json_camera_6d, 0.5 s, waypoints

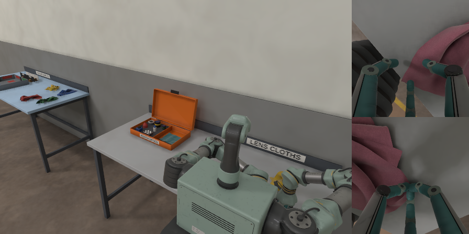R 541 488 1195, 1 89 45, 96 12 -26, 0, tips 0 -9 144, 4 1 142, -6 4 143. L 359 490 1153, -4 90 44, 62 -32 72, 59, tips 0 38 146, 32 -19 147, -33 -19 147. Base. Camera 966, 1 -90 -43
{"right": {"position": [0.541, 0.488, 1.195], "rotation": [0.283, -0.436, 0.855, 0.959, 0.118, -0.257], "gripper": 0.000, "thumb": [0.000, -0.009, 0.144], "index": [0.004, 0.001, 0.142], "middle": [-0.006, 0.004, 0.143]}, "left": {"position": [0.359, 0.490, 1.153], "rotation": [-0.784, -0.296, 0.546, 0.620, -0.322, 0.716], "gripper": 0.059, "thumb": [0.000, 0.038, 0.146], "index": [0.032, -0.019, 0.147], "middle": [-0.033, -0.019, 0.147]}, "base": [0.000, 0.000, 0.000]}

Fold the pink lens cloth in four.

{"right": {"position": [0.541, 0.489, 1.195], "rotation": [0.283, -0.435, 0.855, 0.959, 0.118, -0.257], "gripper": 0.000, "thumb": [0.000, 0.002, 0.139], "index": [-0.008, -0.005, 0.134], "middle": [0.008, -0.005, 0.134]}, "left": {"position": [0.356, 0.489, 1.150], "rotation": [-0.803, -0.286, 0.523, 0.595, -0.329, 0.733], "gripper": 0.060, "thumb": [0.000, 0.038, 0.146], "index": [0.033, -0.019, 0.147], "middle": [-0.033, -0.019, 0.147]}, "base": [0.000, 0.000, 0.000]}
